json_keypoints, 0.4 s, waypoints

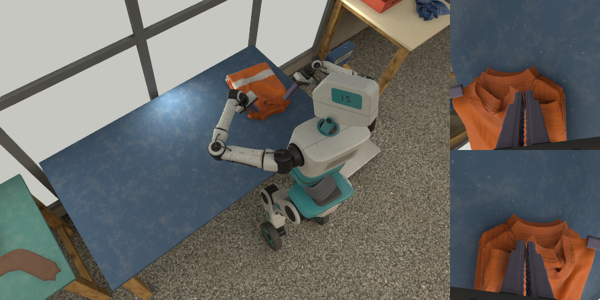R 471 -98 86, 0 57 -82, 0 82 57, 4. L 472 103 86, -1 -58 -82, 0 82 -58, 4. Base. Camera -452 848 1684, 42 -25 -87, -47 -88 3
{"right": {"points": [470.7, -166.6, 184.0, 470.6, -107.5, 78.8, 470.6, -87.7, 92.7]}, "left": {"points": [473.2, 171.7, 184.0, 472.2, 112.6, 78.8, 472.2, 92.6, 92.9]}, "base": [0.0, 0.0, 0.000]}

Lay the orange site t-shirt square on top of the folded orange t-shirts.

{"right": {"points": [471.3, -174.3, 180.1, 470.1, -111.2, 77.2, 469.6, -90.5, 93.3]}, "left": {"points": [472.9, 177.6, 180.5, 471.2, 114.3, 77.7, 471.0, 93.4, 94.0]}, "base": [-0.1, 0.0, 0.000]}
